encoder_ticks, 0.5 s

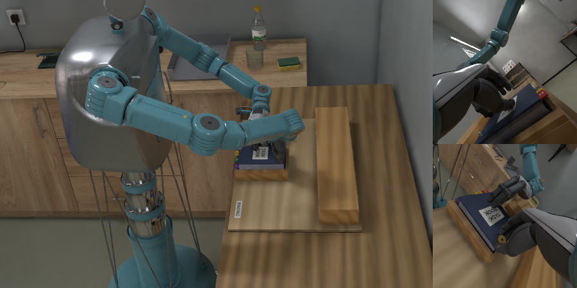R joints 73 14 -85 52 111 -66 -79, 507 -39 932, 0 0 -100, -27 96 0, 18, tips 15 29 125, 24 62 125, 7 62 126. L joints 41 30 -62 75 140 -50 -102, 422 8 941, 0 -71 -71, 0 71 -71, 20, tips 16 -30 124, 24 -65 126, 6 -65 125. Torso joints 400. Base. Camera 599 -1634 2138, -15 80 -58, 99 11 -10
2876,2206,1077,2641,3316,1298,1150,18,15,29,125,24,62,125,7,62,126,2514,2392,1339,2907,3636,1475,892,20,16,-30,124,24,-65,126,6,-65,125,400,0,0,2048

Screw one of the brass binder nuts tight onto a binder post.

2876,2195,1081,2620,3319,1284,1129,0,17,54,116,22,50,122,6,53,121,2511,2389,1338,2897,3634,1472,886,36,16,-14,126,23,-65,126,6,-64,125,400,0,0,2048
